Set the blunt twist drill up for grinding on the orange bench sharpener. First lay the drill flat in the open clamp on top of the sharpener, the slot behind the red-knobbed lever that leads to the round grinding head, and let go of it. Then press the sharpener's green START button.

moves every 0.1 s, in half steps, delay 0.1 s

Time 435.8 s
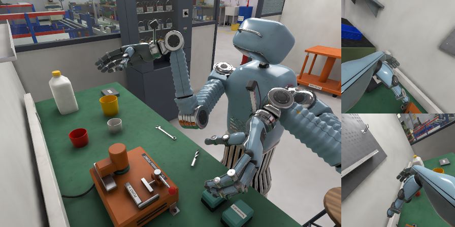C532 R445557423443535426424513564108t516523626i525655627m507655627r489656622l472656603e520607414 L522586334411543515512491599108t516477626i525345627m507345627r489344622l472344603e620596325

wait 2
Lr500512503l500503502
Lr499548501l502530515
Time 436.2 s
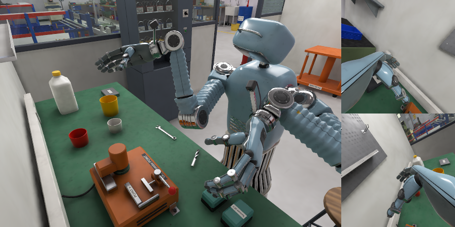C532 R445557423443535426424512564108t516523626i525655627m507655627r489656622l472656603e520607414 L522586334411543515512491599108t516477626i525345627m507345627r489344623l472344603e620596325

Li501500500r500579478l507571508
Lr501575450l509587472
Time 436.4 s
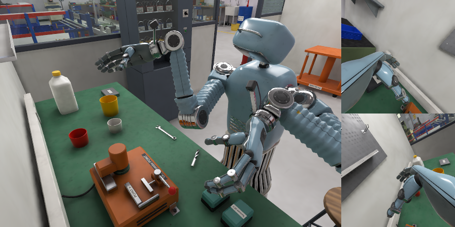C532 R445557423443535426424512564108t516523626i525655627m507655627r489656622l472656603e520607414 L522586334411543515512491599108t516477626i525345627m507345627r488377626l473363614e620596325

Lr502542453l504559448
Lr501513472l502522458
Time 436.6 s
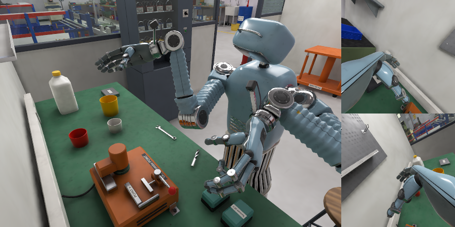C532 R445557423443535426424512564108t516523626i525655627m507655627r489656622l472656603e520607414 L522586334411543515512491599108t516477626i526345627m507345627r489432589l479431598e620596325

Lr501502492l501503482
Ll502500497
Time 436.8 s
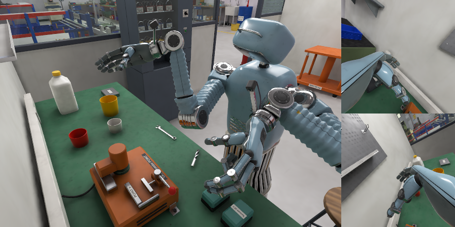C532 R445557423443535426424512564108t516523626i525655627m507655627r489656622l472656603e520607414 L522586334411543515512491599108t516477627i526345627m507345627r490436574l479439569e620596325

Lt500499500i500502500m500502500r501500498l501500494
R490494511e482496511 L488502512496506498500t500491501i500512500m500512500
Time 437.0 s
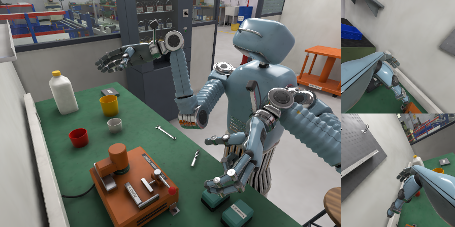C532 R445557423443535426424512564108t516523626i525655627m507655627r489656622l472656603e520607414 L522586334411543515512491599108t516477626i526345627m507345627r490437573l479439568e620596325

R475486526e457490526 L468506527489514495500t500489500i500512500
R458480538e439486540 L452510542484522492500t500490500i500512500m500512500
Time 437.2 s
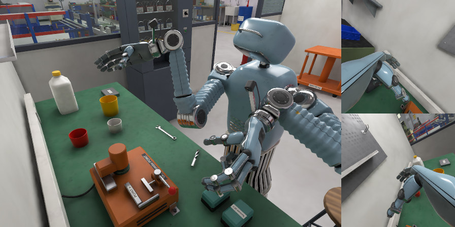C532 R443555424443535426424512564108t516523626i525655627m507655627r489656622l472656603e519607415 L520587336412544517515493599103t516472627i526353628m506352627r491437572l479439563e619596325

R450474547e433480549 L445514552483526490500t500487500i500512500m500512500
R445468552e441468546 L448516555480528491500t500491501i500512500m500512500
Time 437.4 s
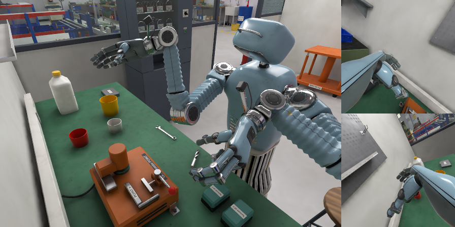C532 R438553428443536426425513564108t516523626i525655627m507655627r489656622l472656603e512605419 L515588341415548521524499597090t516466627i526359627m506359627r491437572l479439563e616597325

R438464557 L448518560480530491500t500492499i500512500m500512500
R436464561 L451522563480530491500t500494499i500512500m500512500
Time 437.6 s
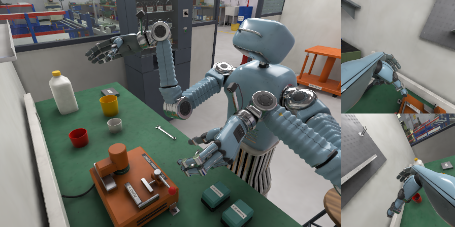C532 R431550434443536426424513564108t516523626i525655627m507655627r489656622l472656603e506602424 L509591348420553527534505594076t516460628i526368627m506367627r491437572l479439563e611598325

R436466561 L455526565480530491500t500494500i500510500m500510500
R441466556e470454530 L460528567480530491500t500489500i500505500m500505500e464506507
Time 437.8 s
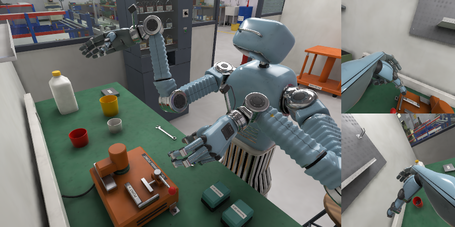C532 R424546441443536426424513564108t516523626i525655627m507655627r489656622l472656603e501596429 L504594355425558531545511589065t516457628i526375627m506375627r491437572l479439563e606599326

R445468552e476456528 L465530570481528489500t500489500i500503500m500503500e462502507
R452472546 L470534570479528488500t500493500i500501500m501500500e464506507
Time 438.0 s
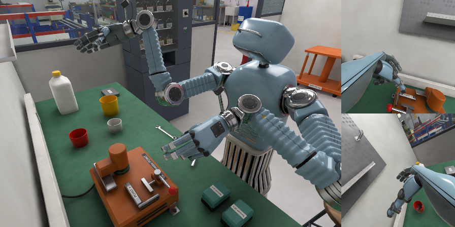C532 R418542447444536426424513564108t516523626i525655627m507655627r489656622l472656603e497591432 L499597363431564534555515582056t516450628i526378627m506378627r491437572l479439563e601600326

R456476542 L473536571478530490500t500498500i500504500m500505500r499500498l501500498e467508509
R463478536 L480538572480530491500t500496500i500501500m500501500r499500500l501500500e470508508
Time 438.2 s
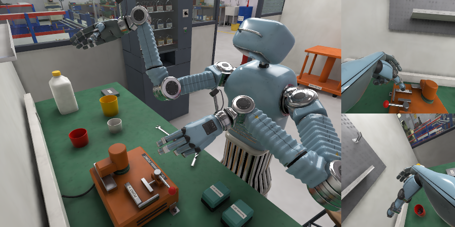C532 R412540452444536426424513564108t516523626i525655627m507655627r489656622l472656603e495586436 L496602371438570536564519574051t516446628i526379627m507379627r491437572l479439563e597601327

R470480528 L484540572481530489500t500495500i500503500m500503500r500500499l501500499
R476484522 L491542573481530489500t500500499i500498500m500498500
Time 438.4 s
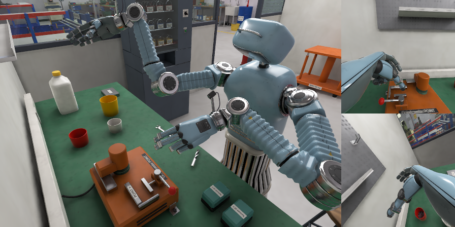C532 R408537455443536426424513564108t516523626i525655627m507655627r489656622l472656603e492583440 L494606379445575537573522565047t516444628i526381627m507381627r490437571l479439562e593602328

R482488520 L495544573481530489500t500499500m500499500r500500501l501500500
R489494510 L501546573480530491500i500498500
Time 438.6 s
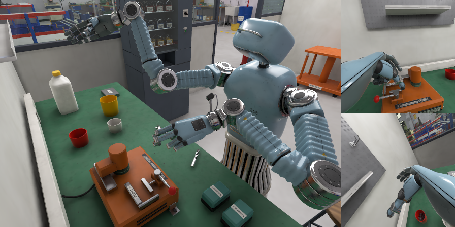C532 R406536458443536426424513564108t516523626i525655627m507655627r489656622l472656603e491581442 L494611387452580537581523554046t516444628i526381627m507380627r491437571l479439562e590603330

R497496503 L507548571480528491500t500499500e472502513
L512548569481528489500
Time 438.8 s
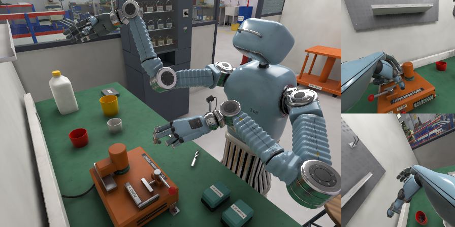C532 R405536459443536426424513564108t516523626i525655627m507655627r489656622l472656603e491580443 L494617395459584535587524543046t516443628i526380627m507380627r491437572l480439563e586604331

R502500501 L517548567481530489500
L522550567481530489500
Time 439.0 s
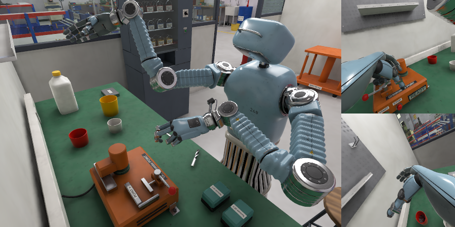C532 R405535459443535426424513564108t516523626i525655627m507655627r489656622l472656603e491579443 L496622402467589532592523531046t516443628i526380627m507380627r491437572l480439563e583604333

L524552566481530489500
L528552564481530489500
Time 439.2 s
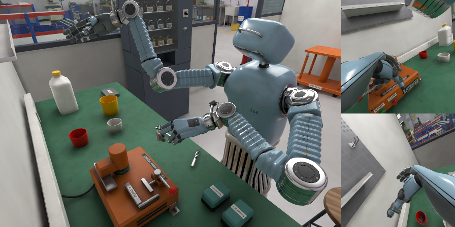C532 R405535459443535426424513564108t516523626i525655627m507655627r489656622l472656603e491580443 L499628410474592529596521519046t516443628i526380627m507380627r491437572l480439563e580605334

L534552560479530488500e474498514
L537552557479530488500e473496516
